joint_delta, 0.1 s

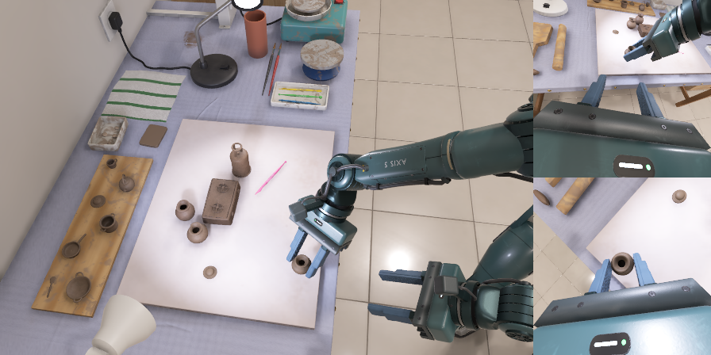R joints 121 -17 139 106 110 49 73, 542 -335 72, 56 10 -82, 17 -98 0, 38. L joints 127 -15 -142 96 -25 -22 -8, 484 -192 127, 43 -75 -50, -87 -50 -1, 55. Torso joints 267. Camera 777 -41 854, -31 -51 -80, -82 57 -6

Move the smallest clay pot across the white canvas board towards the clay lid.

R475491517489533485490499 L501500500501500500500500
